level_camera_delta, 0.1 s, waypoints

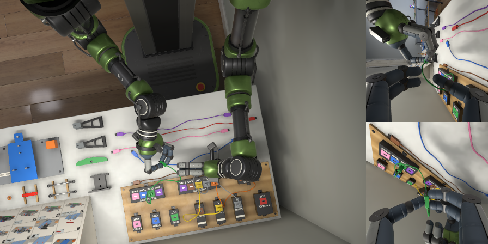R -60 1281 -46, 34 75 -58, 58 32 75, 4, tips 0 -11 128, 12 10 130, -12 10 130. L -11 1260 -58, -97 25 -1, 25 97 -4, 20, tips 0 19 130, 12 -18 131, -12 -18 131. Base. Camera 1401, 0 100 8, 100 0 0

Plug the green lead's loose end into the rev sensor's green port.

R504498496498499499496t500503498i500497498m500498499 L494502500500499500501t500500500i500500500m500500500 B500501500
